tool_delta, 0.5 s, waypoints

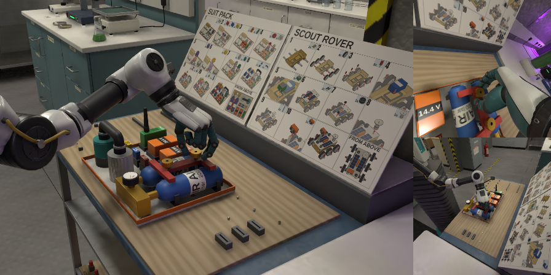R -26 455 916, 0 100 0, 97 0 -24, 31, tips 16 24 124, 23 70 125, 7 70 125, -10 40 65, -21 39 58. Base. Camera 535, 0 42 91, 100 0 0

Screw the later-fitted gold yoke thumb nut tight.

R500500500499500376499t500499500i501500500m500500500r500500500l500500501 B500500500
